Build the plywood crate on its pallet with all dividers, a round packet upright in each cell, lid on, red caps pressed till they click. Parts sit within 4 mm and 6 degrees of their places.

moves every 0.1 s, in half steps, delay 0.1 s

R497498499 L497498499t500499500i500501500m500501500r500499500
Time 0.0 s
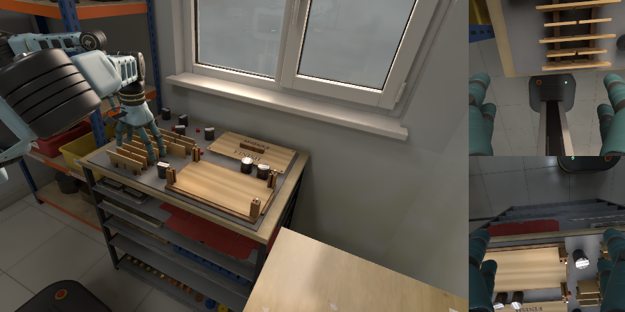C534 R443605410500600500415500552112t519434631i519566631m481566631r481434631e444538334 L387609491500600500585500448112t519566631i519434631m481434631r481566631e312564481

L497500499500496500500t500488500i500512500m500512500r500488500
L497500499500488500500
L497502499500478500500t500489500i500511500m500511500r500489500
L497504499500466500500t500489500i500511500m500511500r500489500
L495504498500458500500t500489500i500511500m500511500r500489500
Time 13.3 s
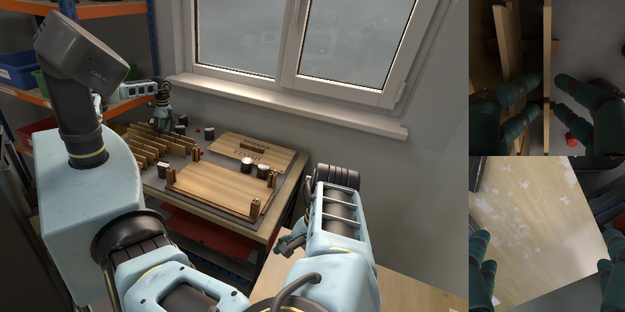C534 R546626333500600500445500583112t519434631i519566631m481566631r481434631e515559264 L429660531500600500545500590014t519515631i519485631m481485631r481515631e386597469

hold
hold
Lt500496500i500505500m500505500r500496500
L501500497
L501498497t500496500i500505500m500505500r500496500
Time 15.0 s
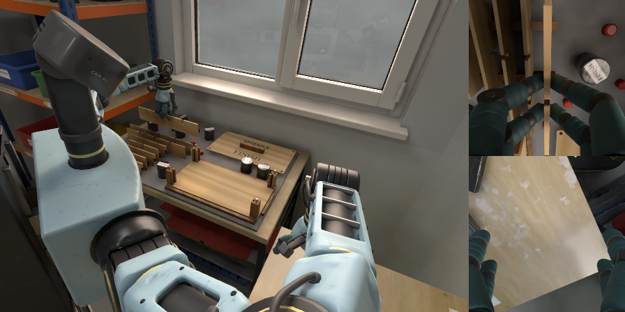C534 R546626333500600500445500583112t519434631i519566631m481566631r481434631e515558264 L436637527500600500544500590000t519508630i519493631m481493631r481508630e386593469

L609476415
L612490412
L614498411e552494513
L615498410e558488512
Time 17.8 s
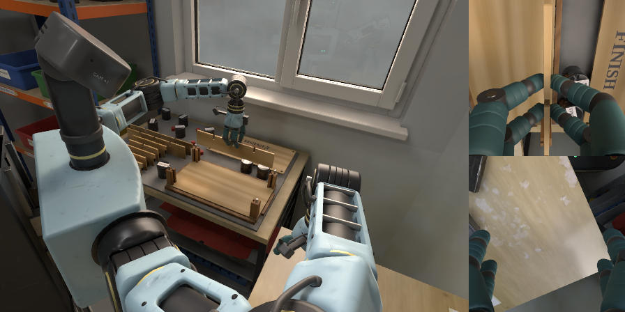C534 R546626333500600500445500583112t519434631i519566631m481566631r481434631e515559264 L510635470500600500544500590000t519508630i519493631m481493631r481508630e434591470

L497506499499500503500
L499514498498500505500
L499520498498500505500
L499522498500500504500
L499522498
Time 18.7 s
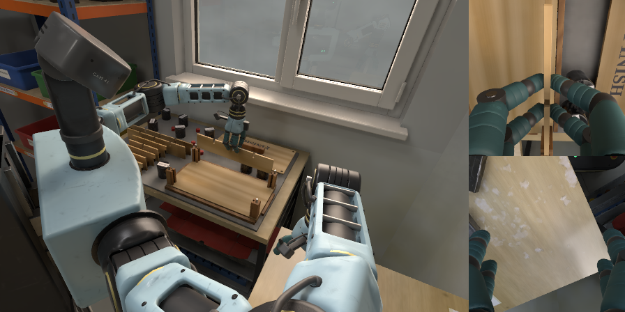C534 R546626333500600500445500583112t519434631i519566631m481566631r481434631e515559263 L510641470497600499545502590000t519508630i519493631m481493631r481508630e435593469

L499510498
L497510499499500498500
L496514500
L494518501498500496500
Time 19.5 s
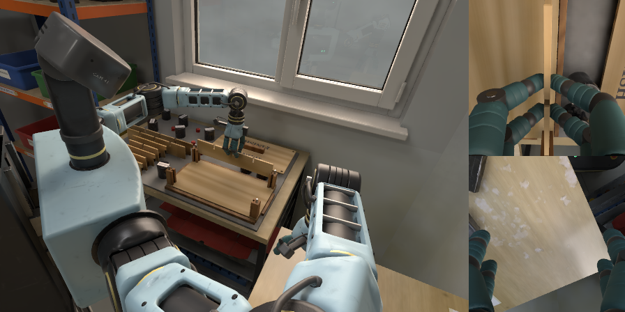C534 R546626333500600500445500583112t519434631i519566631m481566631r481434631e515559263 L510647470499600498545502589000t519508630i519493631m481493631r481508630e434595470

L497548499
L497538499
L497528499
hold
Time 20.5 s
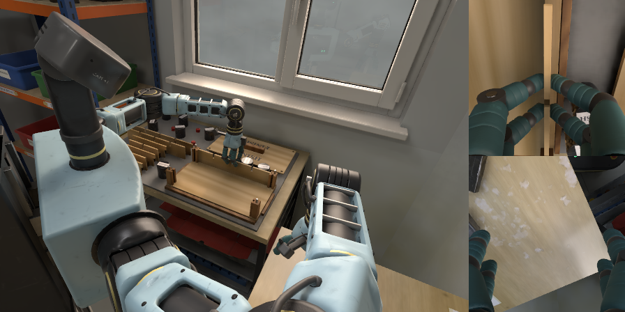C534 R546626333500600500445500583112t519434631i519566631m481566631r481434631e515559264 L509657470500600498545502590000t519508630i519493631m481493631r481508630e433599470

L497466499t500504500i500496500m500496500r500504500
L488444504i500497499m500497499
L476432510
L450442524i500497500m500496500r500502500
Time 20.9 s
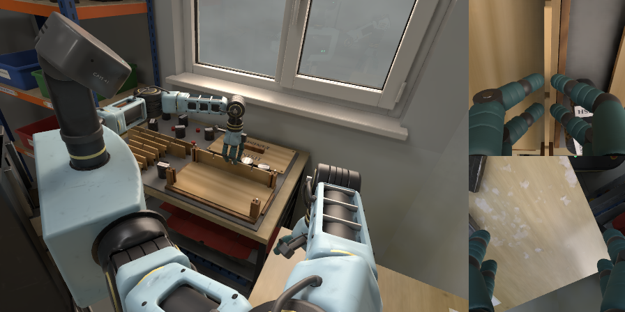C534 R546626333500600500445500583112t519434631i519566631m481566631r481434631e515559264 L509652470500600498545502589007t519512630i519489631m481489631r481512631e433598470

L420464537t500502500i500497500r500502500
L396484551500500500500t500502501i500497501r500502500
L383492557
L378498560t500501501r500501500
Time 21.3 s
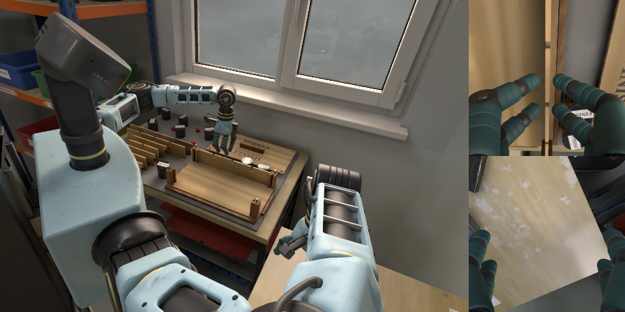C534 R546626333500600500445500583112t519434631i519566631m481566631r481434631e515559263 L496645477500600498545502590013t519514630i519485631m481485631r481514631e417595473

L376500561e389496500
L375500559501500502500e392496492
L375500559e395496485
L375500559e401498480
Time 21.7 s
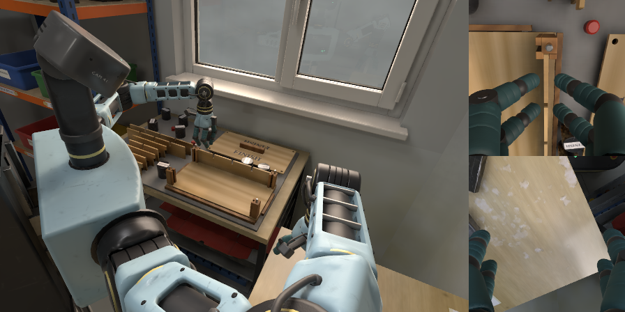C534 R546626333500600500445500583112t519434631i519566631m481566631r481434631e515559264 L479644486501600498545501589014t519515631i519485631m481485631r481515631e403595473

L376500561501500502500
L375500559503500501500
L375500559
L375498559
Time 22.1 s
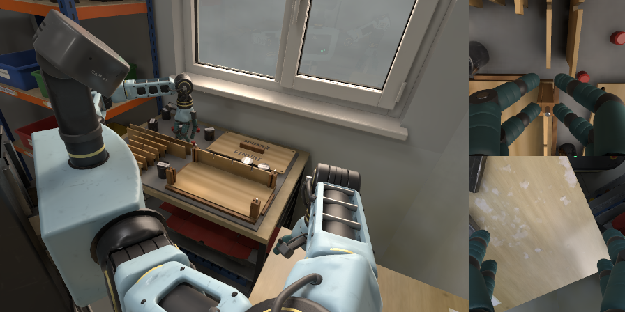C534 R546626333500600500445500583112t519434631i519566631m481566631r481434631e515558264 L458645496501600499545501589014t519515631i519485631m481485631r481515631e386595469

L376498561
L378498560
L380500556
L395510549
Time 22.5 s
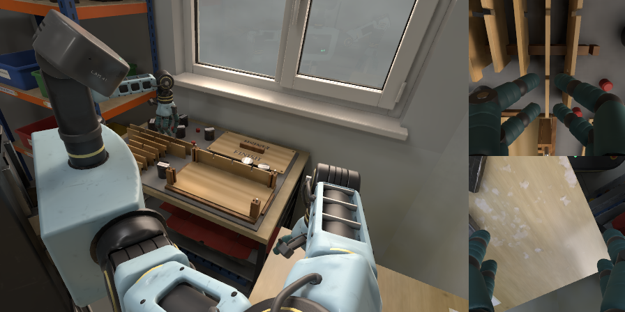C534 R546626333500600500445500583112t519434631i519566631m481566631r481434631e515558264 L435645508501600499545500590014t519515631i519485631m481485631r481515631e372594462

L414522538503498501500
L445538524e480504488
L470546511e491506496
L488536504e497506499
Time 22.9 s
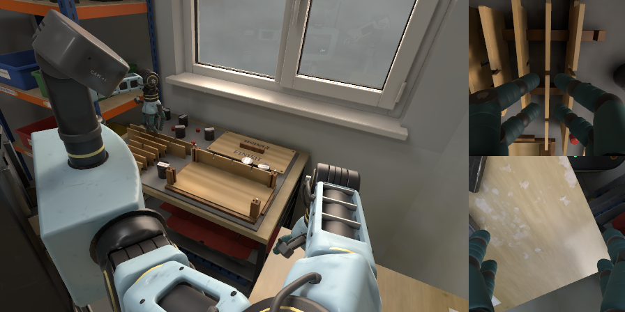C534 R546626333500600500445500583112t519434631i519566631m481566631r481434631e515559264 L422649514501600500544500590014t519515631i519485631m481485631r481515631e368594459

Le500504500
hold
hold
hold
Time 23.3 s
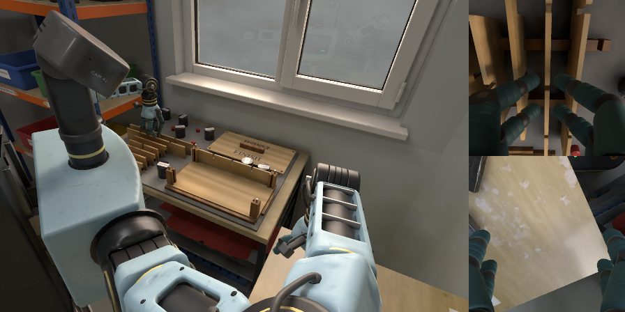C534 R546626333500600500445500583112t519434631i519566631m481566631r481434631e515559264 L421653515500600500544500590014t519515631i519485631m481485631r481515631e368595459

hold
hold
L501498497
hold
L501498497
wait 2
L501506497
L502516499
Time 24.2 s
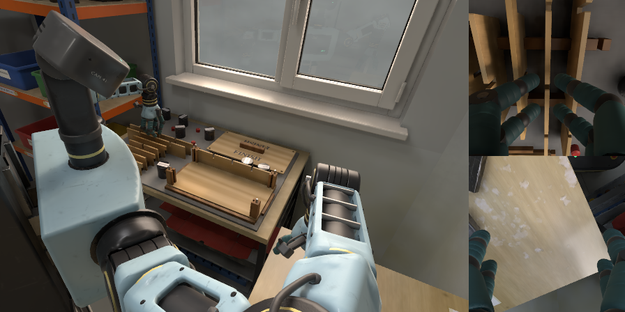C534 R546626333500600500445500583112t519434631i519566631m481566631r481434631e515559264 L421653515500600500544500590014t519515631i519485631m481485631r481515631e368595459

L502526499500502500500
L499532498
L499532498
L499528498
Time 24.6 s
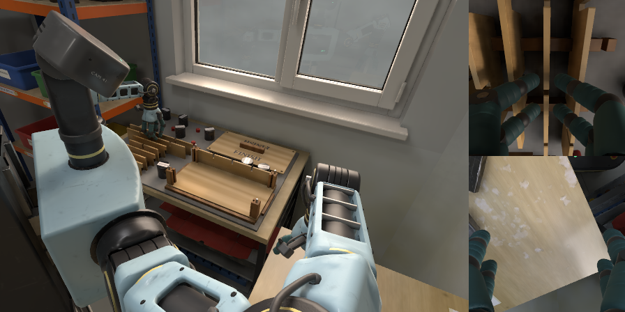C534 R546626333500600500445500583112t519434631i519566631m481566631r481434631e515559264 L421657515500600500544500590014t519515631i519485631m481485631r481515631e369595460

L499518498
hold
hold
hold
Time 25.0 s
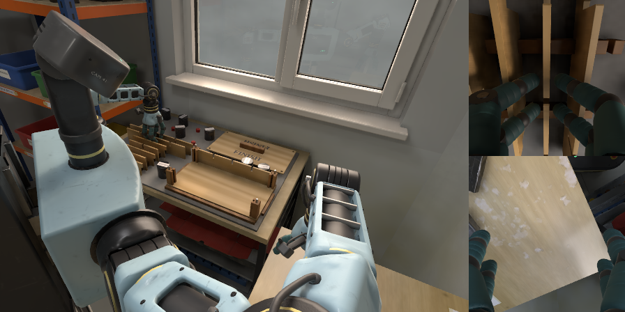C534 R546626333500600500445500583112t519434631i519566631m481566631r481434631e515559264 L421660515500600500545500590014t519515631i519485631m481485631r481515631e369595460

hold
Lt500495500i500506500m500505500r500496500
L499500498
Lt500495500m500505500r500496500
L499498498t500495500i500506500m500505500r500496500
L499496498t500497500i500506500m500505500r500496500
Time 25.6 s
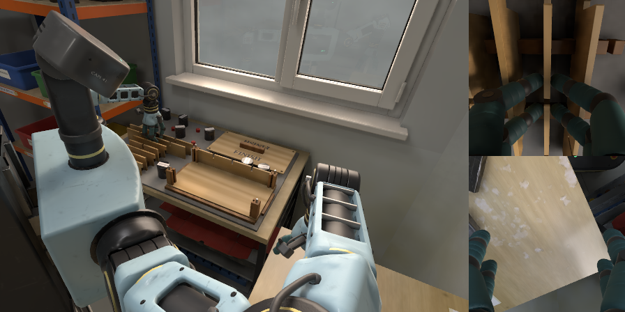C534 R546626333500600500445500583112t519434631i519566631m481566631r481434631e515559264 L421661515500600500545500590005t519510631i519489631m481489631r481511631e369595460

L499492498t500500499i500501500m500501500r500496501
L499480498t500493497i500510495m500509496r500492497
L501462497t500481491i500527484m500526485r500476486
L502434495t500472483i500539470m500539471r500463472
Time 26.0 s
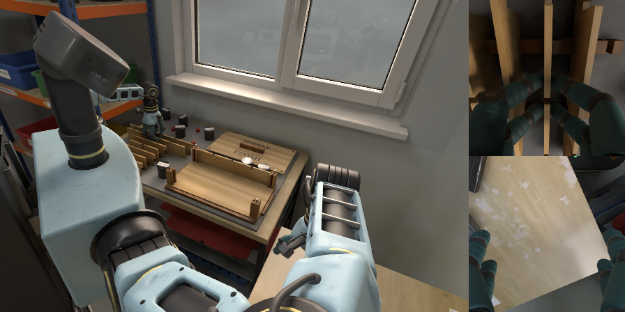C534 R546626333500600500445500583112t519434631i519566631m481566631r481434631e515559264 L421660515500600500545500590003t519510631i519491632m481490632r481509632e369595460

L504408491t500471480i500542465m500541466r500461467
L516392475t500472481r500462468
L532390458t500473482
L553408434
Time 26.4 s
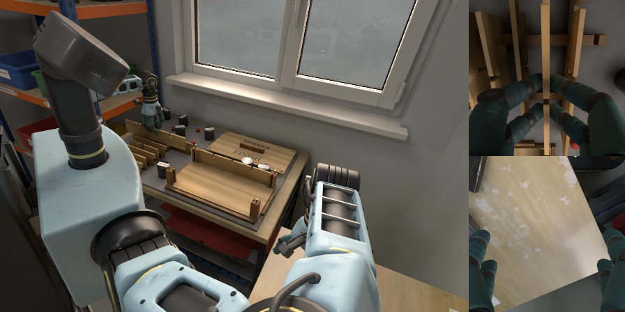C534 R546626333500600500445500583112t519434631i519566631m481566631r481434631e515559264 L423644513501600500545499590000t519507630i519492631m481492631r481507630e368594459

L569430416
L579458402
L585480394
L588492393
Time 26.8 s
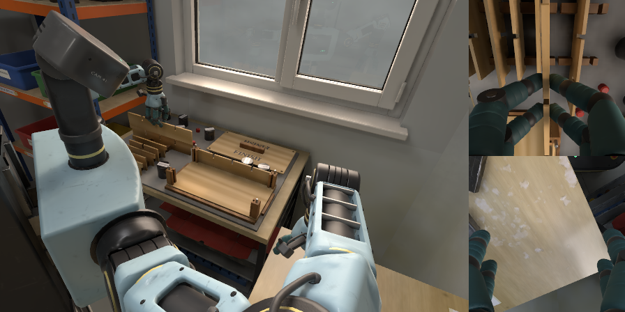C534 R546626333500600500445500583112t519434631i519566631m481566631r481434631e515559264 L432634502500600501544499590000t519507630i519492631m481492631r481507630e369593460

L587498391
L587500391
L587500391
L589500390
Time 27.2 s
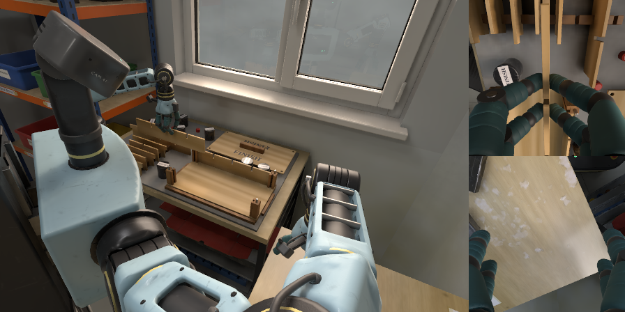C534 R546626333500600500445500583112t519434631i519566631m481566631r481434631e515559264 L449633482500600501544499590000t519507630i519492631m481492631r481507630e377593465

Re500498500 L589500390e578496536
L587500391e586492534
L587498391e595486531
L587500391e605490528
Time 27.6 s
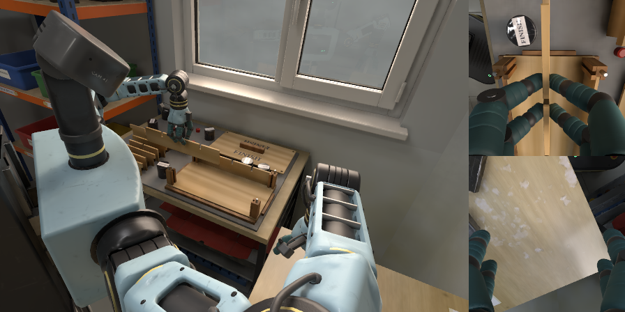C534 R546626333500600500445500583112t519434631i519566631m481566631r481434631e515558264 L462633467500600501544499590000t519507630i519492631m481492631r481507630e387593469

L587500391
L587500391
L585500392
L581500396
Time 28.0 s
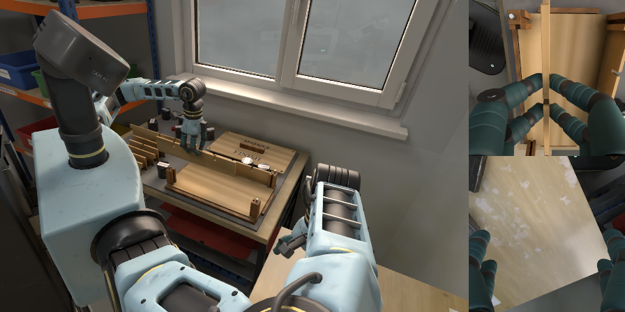C534 R546626333500600500445500583112t519434631i519566631m481566631r481434631e515558264 L476633449500600501545499590000t519507630i519492631m481492631r481507630e405592473

L573500407
L555506428
L534510453
L516510475t500474483i500542464m500540466
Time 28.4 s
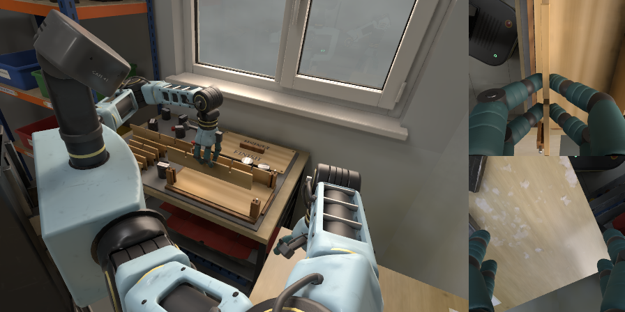C534 R546626332500600500445500583112t519434631i519566631m481566631r481434631e515558264 L489634433500600501545499590000t519507630i519492631m481492631r481507630e426591472

hold
hold
hold
hold
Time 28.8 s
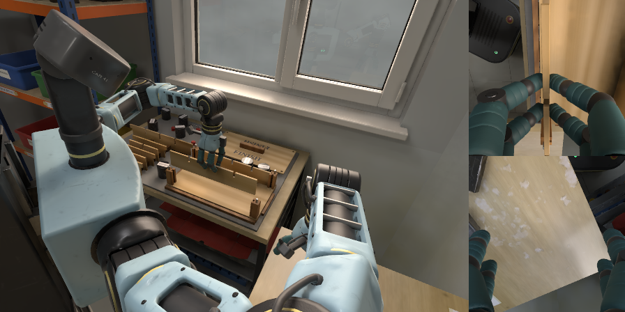C534 R546626333500600500445500583112t519434631i519566631m481566631r481434631e515558264 L491635431500600500545500590000t519507630i519492631m481492631r481507630e427592472

hold
L497500499
L496500500
hold
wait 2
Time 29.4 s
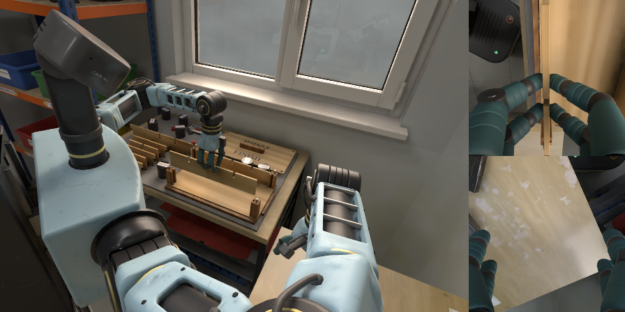C534 R546626333500600500445500583112t519434631i519566631m481566631r481434631e515558264 L491635431500600500545500590000t519507630i519492631m481492631r481507630e427592472

L498506501498502505500
L499514503498502510500
L500520500498502510500
L500522500
L499522498
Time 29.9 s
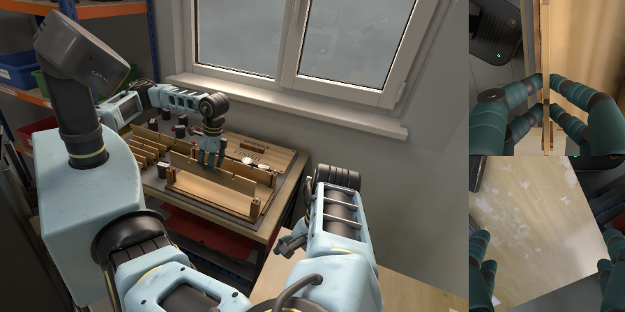C534 R546626333500600500445500583112t519434631i519566631m481566631r481434631e515558264 L491637432496600499545502589000t519507630i519492631m481492631r481507630e428592471

L497520499
L499516498
L503514496
L504510498
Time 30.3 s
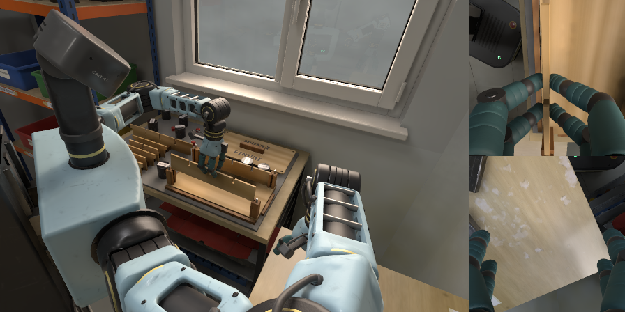C534 R546626333500600500445500583112t519434631i519566631m481566631r481434631e515558264 L491641431495600499545503589000t519507630i519492631m481492631r481507630e429594471

L502510499t500475484r500462468
L498510501499500498500
L496514500498500496500e493502504
L494520501498500496500e488502504
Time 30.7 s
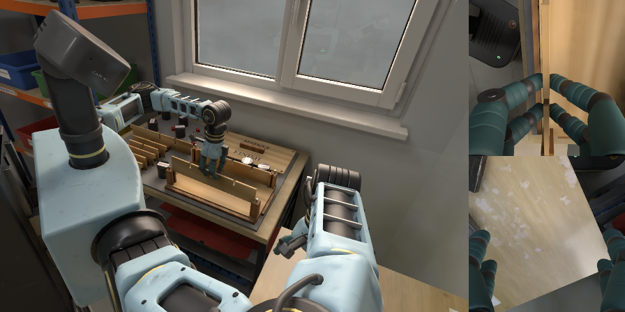C534 R546626333500600500445500583112t519434631i519566631m481566631r481434631e515558264 L492642431495600499545503589000t519507630i519492631m481492631r481507630e429595471

L494526501497500495500
L494536501
L496544500498500496500
L496550500
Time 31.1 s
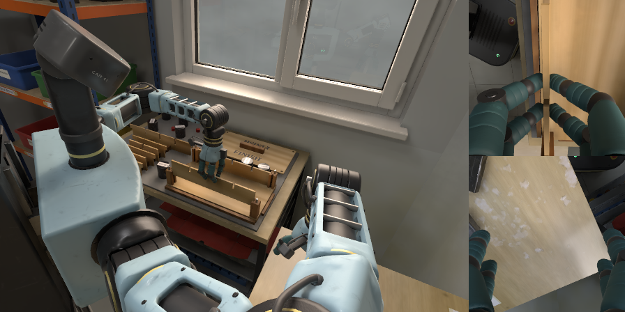C534 R546626333500600500445500583112t519434631i519566631m481566631r481434631e515558264 L491648432498600498545503589000t519507630i519492631m481492631r481507630e426596472

L498548501
L497540499
L497528499
hold
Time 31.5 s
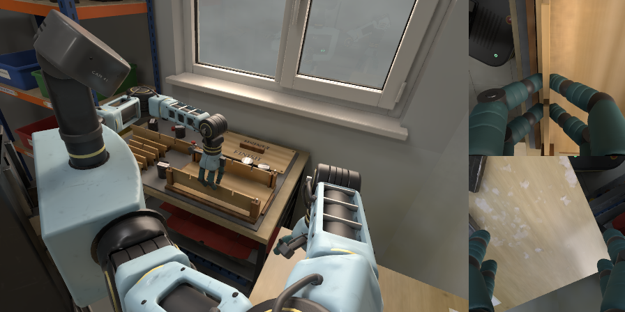C534 R546626333500600500445500583112t519434631i519566631m481566631r481434631e515558264 L491656432498600497546503589000t519507630i519492631m481492631r481507630e426599472

hold
hold
Lt500481489i500535475m500533476r500469478
L498496501t500493497i500513494m500513494r500488494
L498484501t500501500i500499500m500499500r500501500
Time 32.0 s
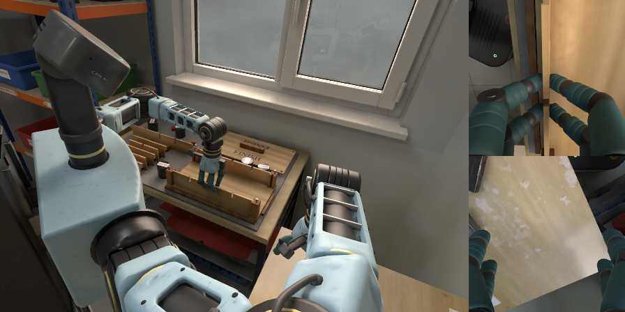C534 R546626332500600500445500583112t519434631i519566631m481566631r481434631e515558264 L491657431499600497546503589000t519507630i519492631m481492631r481507630e426600472

L498466501t500503500i500497500m500497500r500503500
L489444506t500504500i500495500m500495500r500504500
L478432514t500506500i500494499m500494499r500506500
L453442531
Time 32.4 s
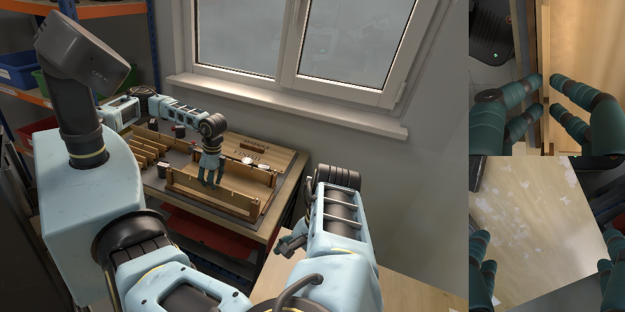C534 R546626333500600500445500583112t519434631i519566631m481566631r481434631e515558264 L490651432499600497546503589007t519511630i519488632m481488631r481511631e424597472

L426462548500500500500i500497499m500497500r500503500
L405482564
L391494571502500499500i500501500
L383498575i500501500
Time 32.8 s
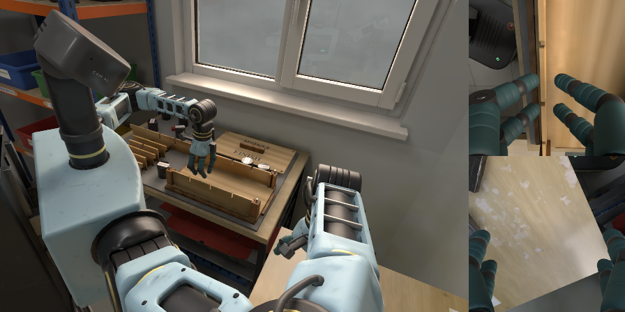C534 R546626332500600500445500583112t519434631i519566631m481566631r481434631e515558264 L481645439499600497546503589015t519515631i519484631m481484631r481515631e412595474

L381500574
L380500572
L381500570
L380500568
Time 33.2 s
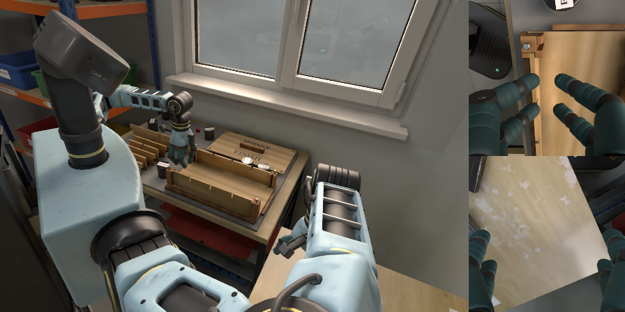C534 R546626333500600500445500583112t519434631i519566631m481566631r481434631e515558264 L462644451500600498546502589014t519515631i519485631m481484631r481515631e387595470

L377500567503498501500e379498424
L376500565
L376500565
L375502563
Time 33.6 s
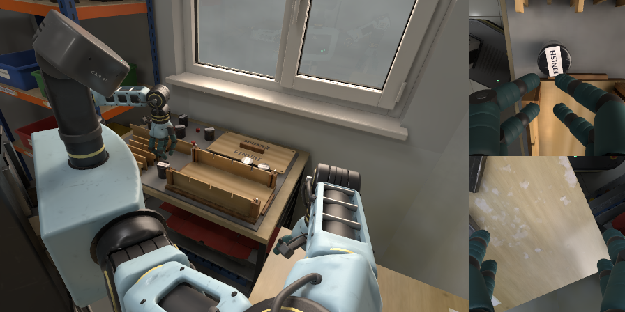C534 R546626333500600500445500583112t519434631i519566631m481566631r481434631e515558264 L442644463500600498545501589014t519515631i519485631m481484631r481515631e366594457

L375502563503500501500
L374500562e441504414
L377502558
L390510549
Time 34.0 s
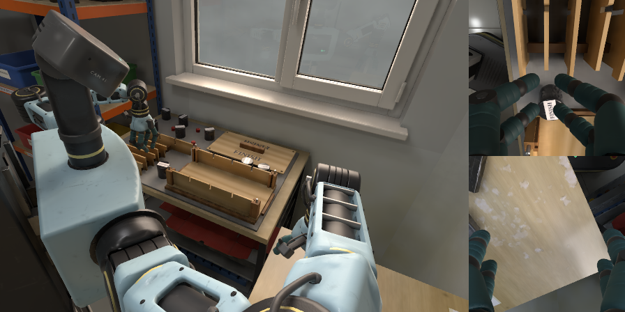C534 R546626333500600500445500583112t519434631i519566631m481566631r481434631e515558264 L422645474501600499545501589014t519515631i519485631m481484631r481515631e352594442

L410524539
L441538525
L466548513
L487538505
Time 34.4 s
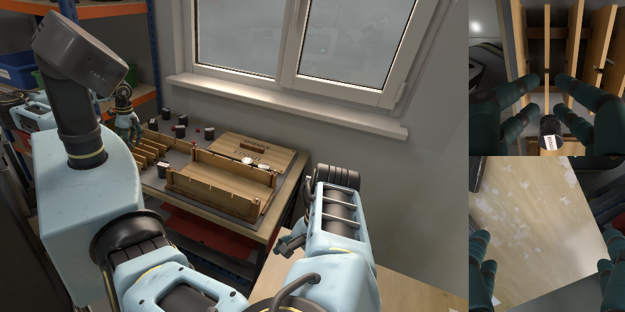C534 R546626333500600500445500583112t519434631i519566631m481566631r481434631e515558264 L406649481501600499545500589014t519515631i519485631m481484631r481515631e347594432

hold
hold
hold
hold
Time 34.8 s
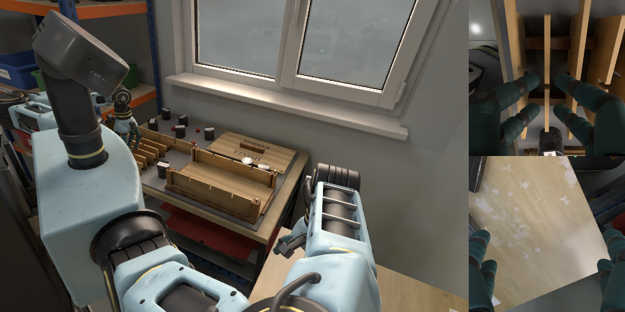C534 R546626333500600500445500583112t519434631i519566631m481566631r481434631e515558264 L405653482500600499545500589014t519515631i519485631m481484631r481515631e347593432

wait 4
L500506500e497508499
L500516500
L500526500
L499534498
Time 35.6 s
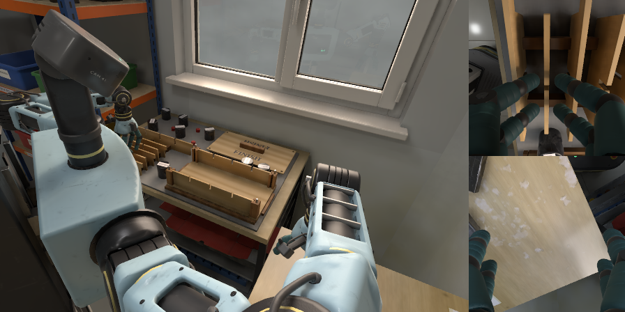C534 R546626333500600500445500583112t519434631i519566631m481566631r481434631e515558264 L405654482500600500545500589014t519515631i519485631m481484631r481515631e347594432

L499534498503498501500
L499528498
L499518498
L499508498500500500500
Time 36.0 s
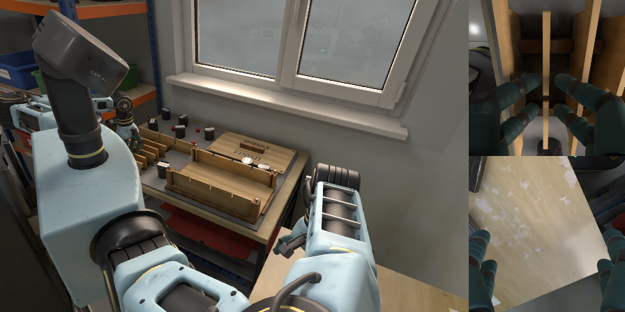C534 R546626333500600500445500583112t519434631i519566631m481566631r481434631e515558264 L405660482500600500544500590014t519515631i519485631m481484631r481515631e348594433

hold
hold
L499500498t500496500i500504500m500505500r500496500
hold
Lt500496500i500504500m500505500r500496500
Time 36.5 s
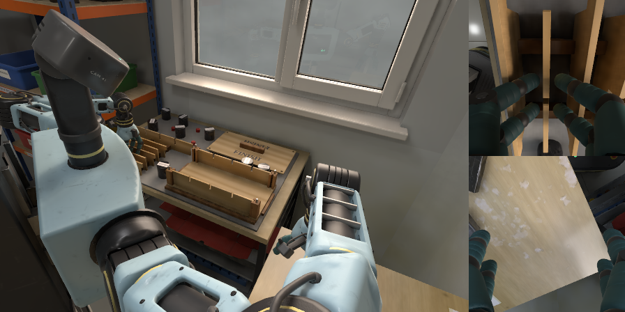C534 R546626333500600500445500583112t519434631i519566631m481566631r481434631e515558264 L405660482500600500544500590013t519515631i519485631m481485631r481515631e348594433

L499498498t500496500i500504500m500505500r500496500
Lt500496500i500504500m500505500r500496500
L499494498t500496500i500504500m500505500r500496500
L499478498t500496498i500507497m500508496r500493497
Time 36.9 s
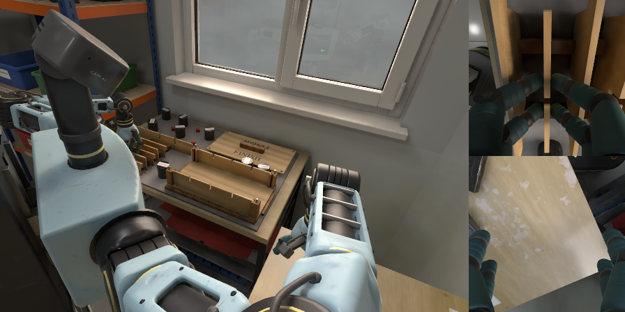C534 R546626333500600500445500583112t519434631i519566631m481566631r481434631e515558264 L405660482500600500544500590004t519510631i519490631m481490632r481510631e348594433

L499458498t500485492i500524487m500525486r500476487
L503428496t500476484i500536473m500537471r500464473e501504497
Re499500498 L511402494500504500500t500473482i500539468m500540467r500461468e502506504
Re499500498 L535388486500512500500e509506522
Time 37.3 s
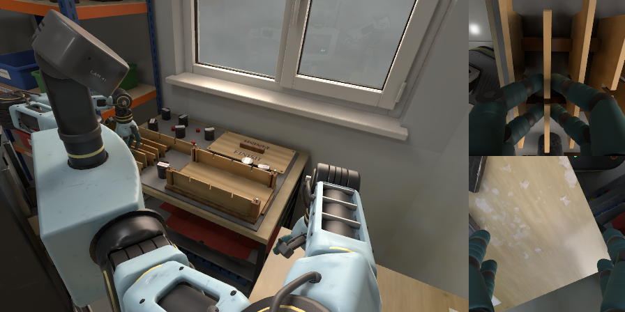C534 R546626333500600500445500583112t519434631i519566631m481566631r481434631e515558264 L405655482500600500544500590000t519508630i519492630m481492631r481508631e347594432

L562390476500522500500
L592412465500532500500t500475483
L614440456498540501500
L630468450498544501500
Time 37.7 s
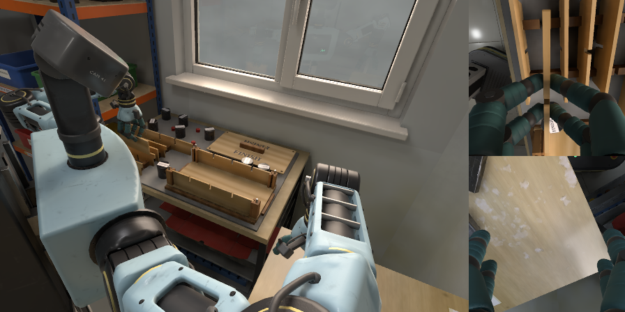C534 R546626333500600500445500583112t519434631i519566631m481566631r481434631e515558264 L413637479500600501553499585000t519507629i519492630m481493631r481508630e350594438

L635488447497546499500
L637496446499546498500
L637500446499546498500
L638500445499546498500
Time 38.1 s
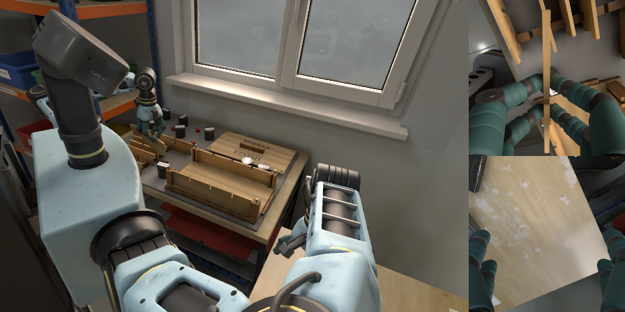C534 R546626333500600500445500583112t519434631i519566631m481566631r481434631e515558264 L435633471499600500573500569000t519507629i519492630m481493631r481508630e362593454

L638500445499548498500
L637498443499548498500
Re499500498 L637500443499548498500e647502556
L638500445499546498500
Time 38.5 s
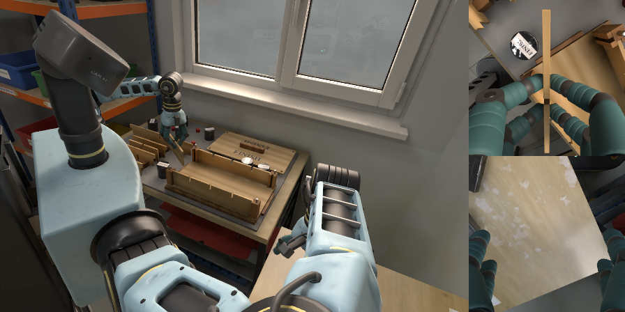C534 R546626333500600500445500583112t519434631i519566631m481566631r481434631e515558264 L461633461499600500590501544000t519507629i519492630m481493631r481508630e390594471

L638500445501546497500
L638500445501546497500
L638498445501548497500
L638498445501548497500
